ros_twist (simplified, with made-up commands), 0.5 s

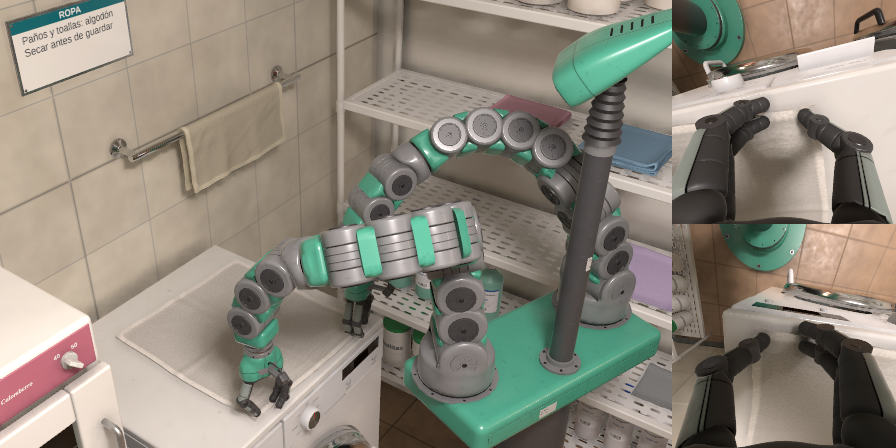R 291 295 869, -4 1 -100, -54 84 3, 31, tips 0 -24 145, 12 24 147, -12 24 146. L 186 603 868, -3 -3 -100, -9 100 -3, 30, tips 0 24 145, 12 -24 147, -12 -24 147. Camera -899 1138 2051, 71 -46 -53, -55 -84 0

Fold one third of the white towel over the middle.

right_twist: {linear: {x: -0.003, y: 0.010, z: 0.004}, angular: {x: 0.00, y: 0.00, z: 0.00}}
right_gripper: {position: 0.015}
right_thumb: {thumb_x: 0.000, thumb_y: 0.014, thumb_z: -0.001}
right_index: {index_x: 0.000, index_y: -0.018, index_z: 0.001}
right_middle: {middle_x: 0.000, middle_y: -0.013, middle_z: 0.001}
left_twist: {linear: {x: 0.004, y: -0.009, z: 0.003}, angular: {x: 0.01, y: 0.00, z: 0.00}}
left_gripper: {position: 0.013}
left_thumb: {thumb_x: 0.000, thumb_y: -0.016, thumb_z: 0.000}
left_index: {index_x: 0.000, index_y: 0.019, index_z: 0.000}
left_middle: {middle_x: 0.000, middle_y: 0.014, middle_z: 0.000}
